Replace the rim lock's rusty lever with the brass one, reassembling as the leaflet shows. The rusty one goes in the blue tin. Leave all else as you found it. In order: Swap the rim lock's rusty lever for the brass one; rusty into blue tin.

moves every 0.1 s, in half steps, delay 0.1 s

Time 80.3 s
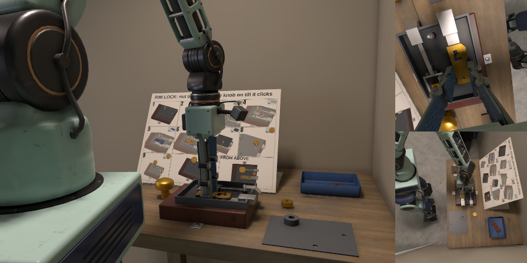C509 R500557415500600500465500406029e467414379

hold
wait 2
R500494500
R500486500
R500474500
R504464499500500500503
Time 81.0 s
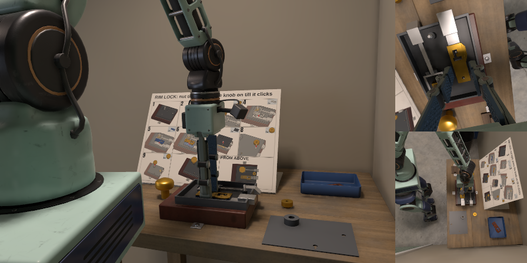C509 R500554415500600500465500406033e466412377

R517464492500492500500
R532472488500482500504
R556486478498468500500
R575498471498458500500
R589508468500452500500
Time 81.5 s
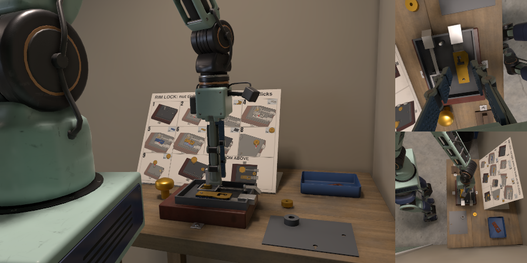C509 R509547411500600500482500402040e470411372

R594510465500448500504
R596512462500446500500
R590516466500448500500
R577522471500456500500
R560530477500466498500
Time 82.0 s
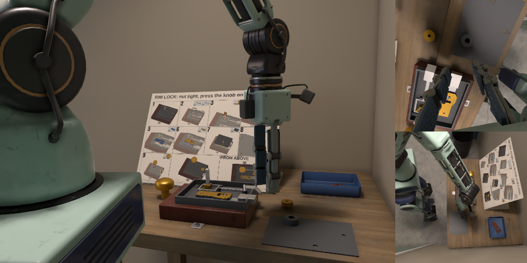C509 R534551402499600500530500405044e487417370

R536540485501480498500
R517544494501490498500
R508536498
R500522500
R498510500
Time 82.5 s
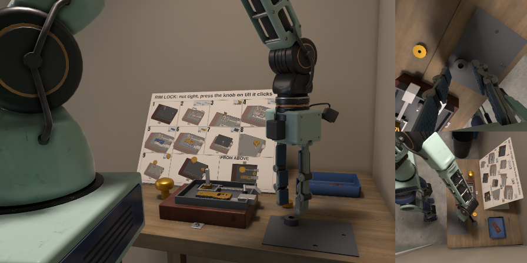C509 R541561399500600500543500410044e494422372

hold
hold
hold
R500506500
R500514500
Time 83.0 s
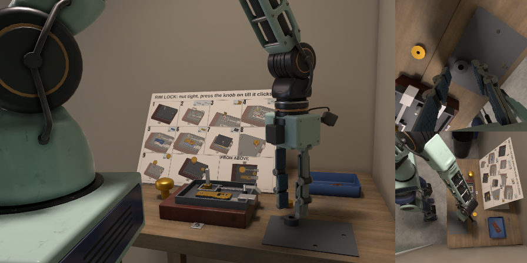C509 R541562399500600500543500410044e495423372

R500522500
R500522500
R500518502
R500512500
R500504500
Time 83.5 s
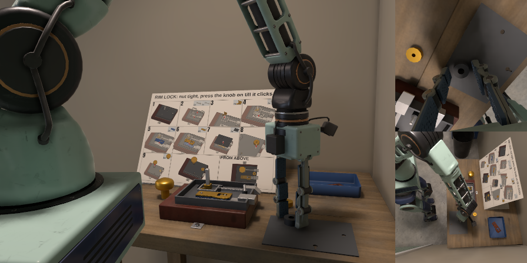C509 R541567399500600500543500410044e497425374

hold
hold
R500500500500500500472
hold
hold
hold
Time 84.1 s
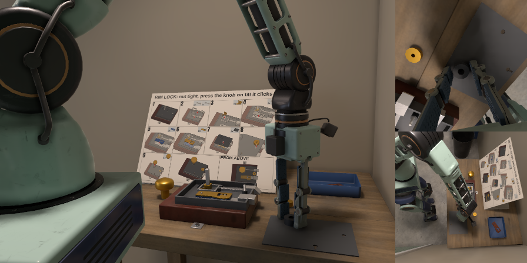C509 R541567399500600500543500410030e497425374

hold
hold
hold
hold
R500494500
R500486500
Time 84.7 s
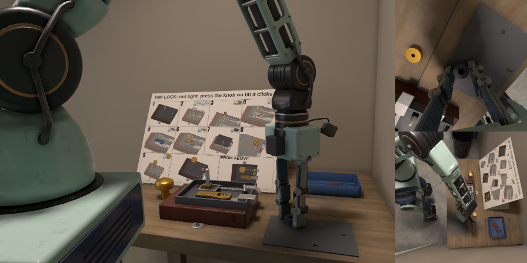C509 R541567399500600500543500410029e497425374

R502472500
R500458500
R499446502
R493444506e473474480
R479448515
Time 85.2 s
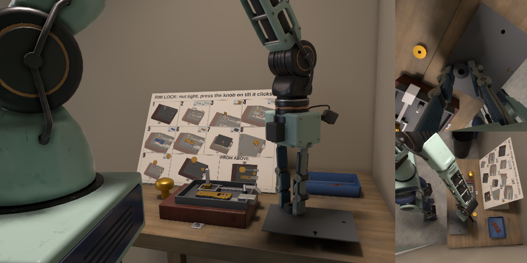C509 R541557400500600500543500409029e492420370

R463454527
R444460542
R428466552
R421470558
R420468560
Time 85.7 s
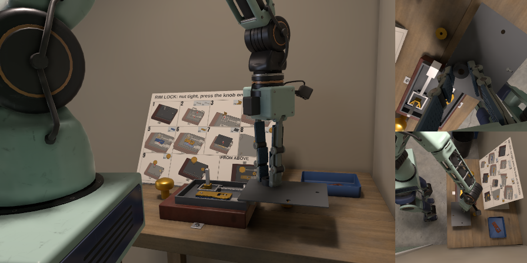C509 R527547410500600500542500409029e479413370

R421468558
R421470558
R425476557
R432484551
R448498539
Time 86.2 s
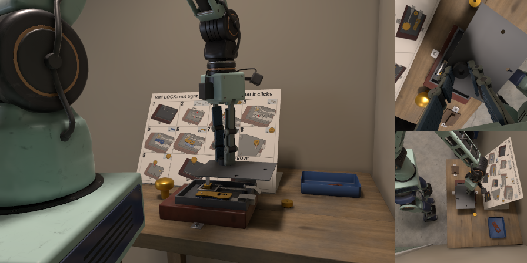C509 R506540426500600500542500409029e469411372

R467512524
R484518512
R497516503
hold
R500500498
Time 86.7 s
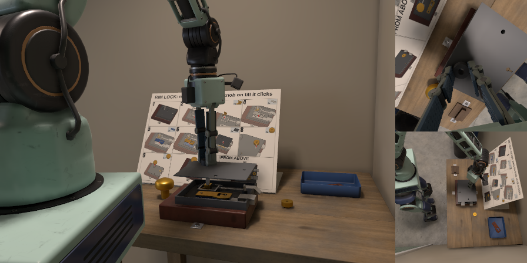C509 R500543431500600500543500410029e468412376

hold
hold
R500500500
R500502500498500500500
R500508500
R500514500498500499500
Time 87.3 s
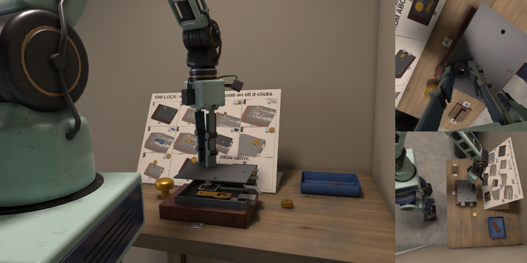C509 R500544431499600500543500410029e469413377

R500522500
R500524500
R500524498
R500522498
R500516498
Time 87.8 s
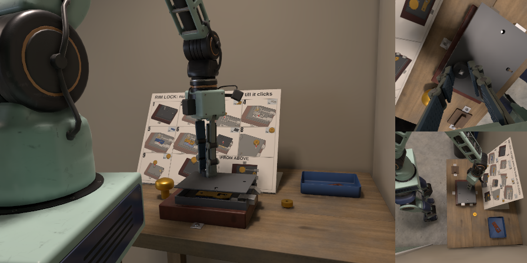C509 R500551431500600499543500410029e471416381

R500512500
R500508500
R500504500
hold
R500500500
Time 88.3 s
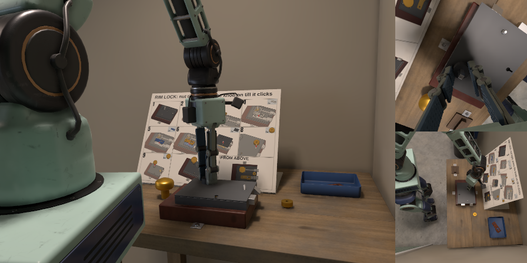C509 R500554431500600500543500410029e471417382

hold
hold
R500502500500500500511
hold
hold
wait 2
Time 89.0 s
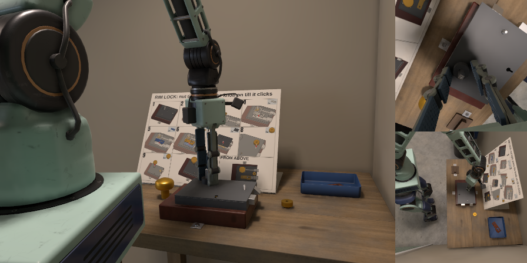C509 R500554431500600500543500410040e471417382

hold
R500492500
R500482500
R500470500
R502460500500498500500
R506456499500494500500
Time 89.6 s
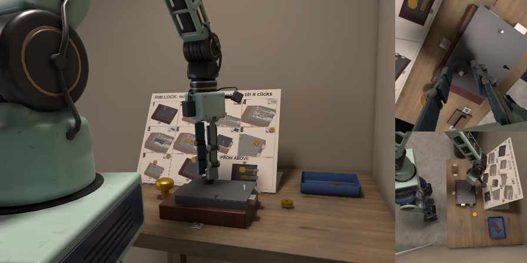C509 R500548431500600500543500410040e470414379

R514460497498488500500
R533476492498472500500
R553492489500454500500
R570510485500438500500
R582522482500428500497
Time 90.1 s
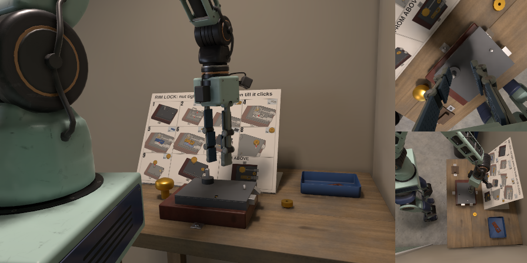C509 R511543428500600500571500429040e475414375

R590526482500422500500
R592526482500420500500
R592526480500418500500
R586528481502422500500
R576534484502432500500
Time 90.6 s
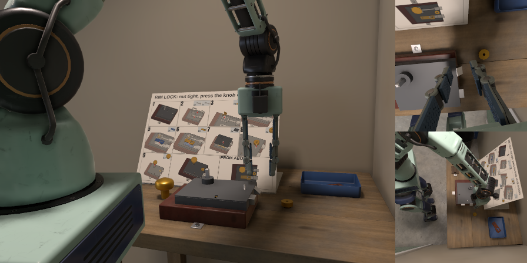C509 R535550423500600500600500497037e494422373

R561538487501448498500
R537540493501466498500e542530494
R519540495500482498500
R508532498500492498500
R502522501
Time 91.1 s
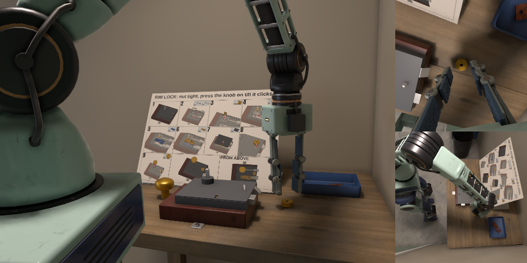C509 R545561421500600500597500526037e504430373

hold
hold
R500500500
hold
hold
R500506500
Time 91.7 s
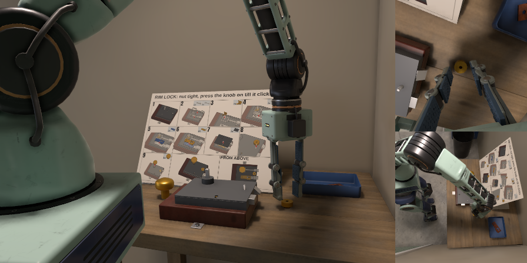C509 R545562421501600500597499526037e504431373

R498512500500500502500
R498520500
R500524500
R500520500502502500500
R500512500
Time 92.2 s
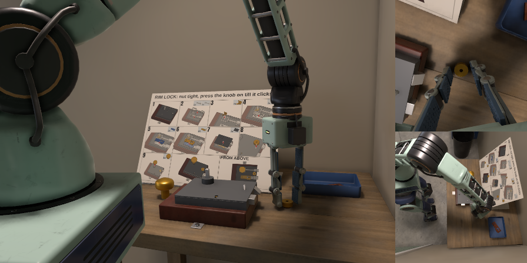C509 R545567421500600500597500526037e506434374

R500504500500500500500
hold
hold
hold
R500500500500500500476
hold
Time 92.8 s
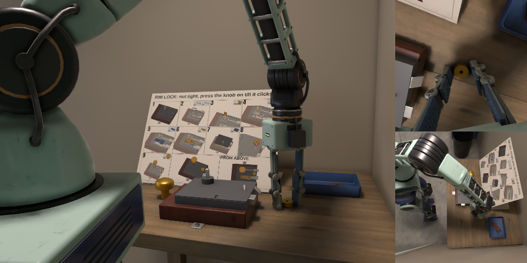C509 R545568421500600500597500526037e506434374

hold
hold
hold
hold
hold
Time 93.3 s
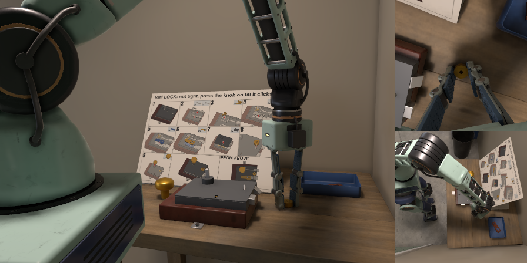C509 R545568421500600500597500526025e506434374

hold
R500494500
R500486500
R500476500
R498466500500498500500
R493460498500488500500
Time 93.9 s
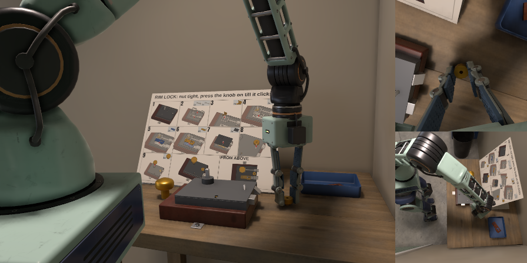C509 R545564421500600500597500526025e505431373

R487458497500474500500
R476462494500456500500
R466468494498440500500
R459472493498428500500
R459474491500422502500
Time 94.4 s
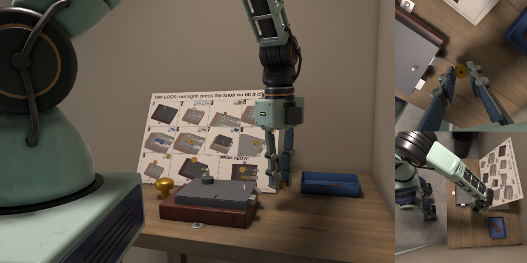C509 R538554420500600500580500560025e500424366

R456474490500418502500
R456476490500418500500
R455476492500418500500
R457478492500420502500
R461488491499428502500
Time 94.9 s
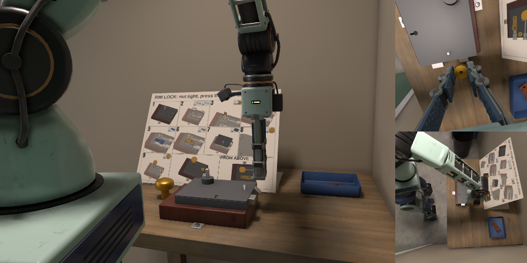C509 R526547418500600501514499599025e496418358

R468500493498440500500
R479514497500458500500
R487520499500476502500
R493520498500490502500
R498514500
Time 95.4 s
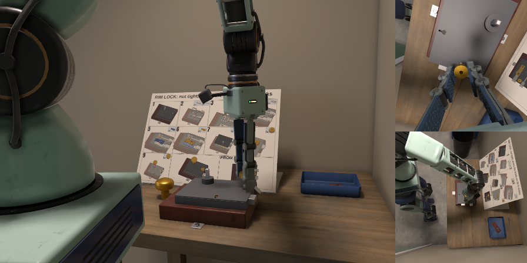C509 R520549416499600500472500596025e498419357

R500508500
hold
hold
R500498500
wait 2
R500502500
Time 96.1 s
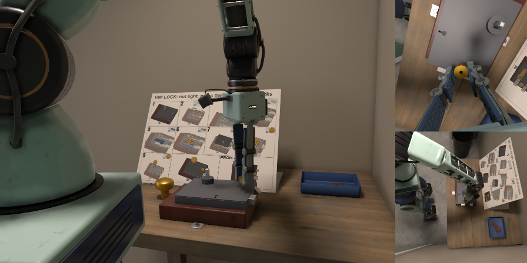C509 R520551416499600500472500596025e498419357

R500502500500500498500
R500504500
R500508500
R500510500
R500508500
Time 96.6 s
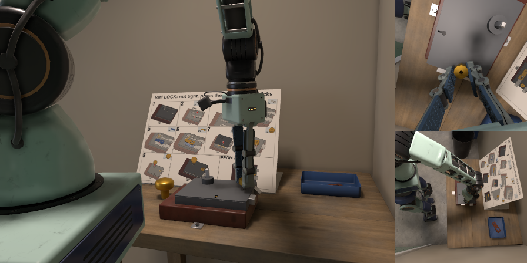C509 R520552416500600500472500596025e499420358

R500506500
R500504500
hold
hold
R500502500500544500500
R500502500500588500500
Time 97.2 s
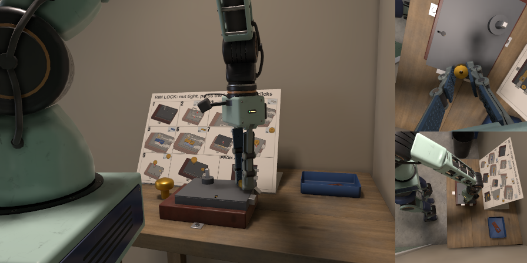C509 R520553416500600500476500597025e498420359

R500502500500606500500
R500502500500606500500
R500502500500606500500
R500502500500606500500
R500502500500606500500
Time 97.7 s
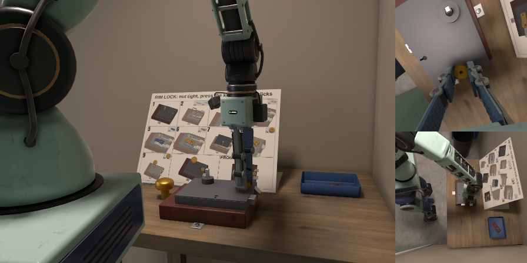C509 R520553416500600500569500573025e491417366

R500502500500604500500
R500502500498604500500
R500502500498606500500
R500502500500606500500e484498518
R500502498500606500500
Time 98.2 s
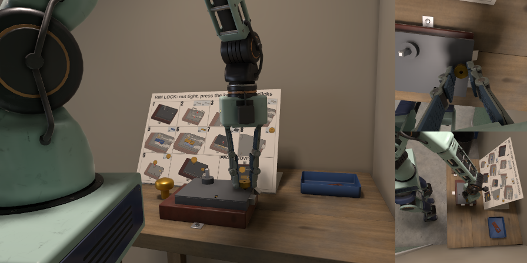C509 R520553416500600500598500482025e485416371

R500502500498606500500
R500502500498604500500
R500502500500606500500
R498502499500606500500
R498502500500606500500
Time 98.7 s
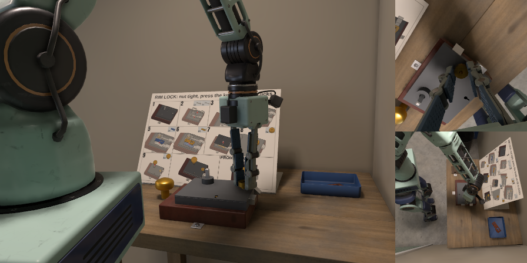C509 R520553416500600500537500407025e479416377

R498502500498606500500
R498502500498606500500
R498502500500604500500
R498502500500606500500
R498502500498606500500
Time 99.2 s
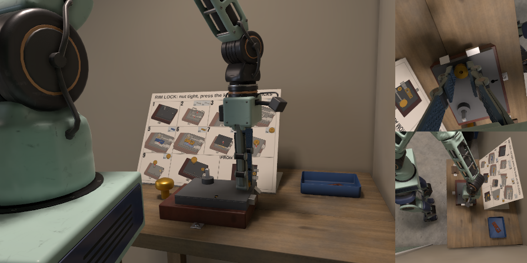C509 R520553416500600501442500419025e472417383

R498502500498606500500
R498502500498604500500
R500502502498606500500e478510522
R500502502500598500500
R500502502500562500500
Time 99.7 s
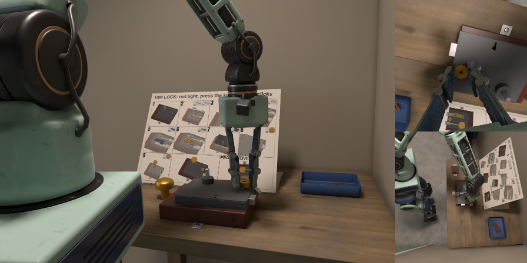C509 R520553416500600500400500506025e466420389

hold
hold
hold
R500502502500498500510
hold
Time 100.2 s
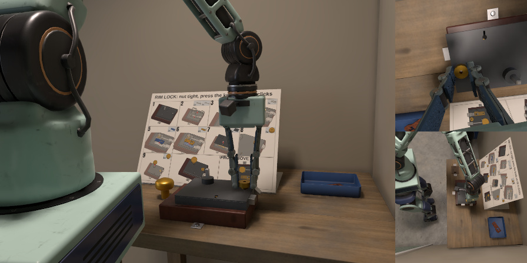C509 R520553416500600501403500524025e465420390

hold
R500500498500500500500
R500500498500476500500
R500500500500432500500
R502500500500404500500
